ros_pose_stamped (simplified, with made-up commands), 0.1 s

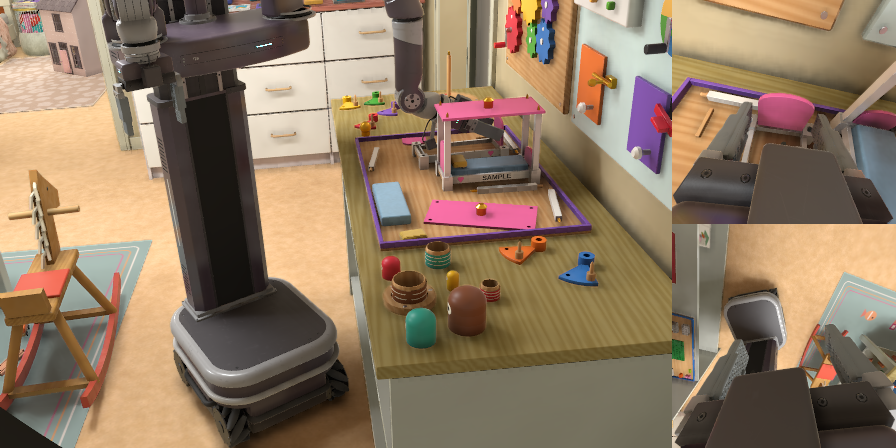R 323 -258 253, 0 0 -100, 0 -100 0, 94. L 415 528 74, 40 81 -44, 90 -44 0, 73. Base. Camera 1629 -624 667, -77 44 -45, 53 85 -7
right_pose: {position: {x: 0.3233, y: -0.2579, z: 0.2532}, orientation: {x: -1.000, y: 0.000, z: 0.001, w: 0.000}}
right_gripper: {position: 0.0940}
left_pose: {position: {x: 0.4148, y: 0.5285, z: 0.0741}, orientation: {x: -0.720, y: -0.448, z: -0.451, w: 0.280}}
left_gripper: {position: 0.0734}
base: {forward: 0.0000, left: 0.0000, turn_left: 0.000}

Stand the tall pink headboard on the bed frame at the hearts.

right_pose: {position: {x: 0.3232, y: -0.2576, z: 0.2534}, orientation: {x: -1.000, y: 0.000, z: 0.000, w: 0.000}}
left_pose: {position: {x: 0.4152, y: 0.5289, z: 0.0738}, orientation: {x: -0.720, y: -0.448, z: -0.450, w: 0.279}}
left_gripper: {position: 0.0794}
base: {forward: 0.0003, left: -0.0001, turn_left: 0.000}
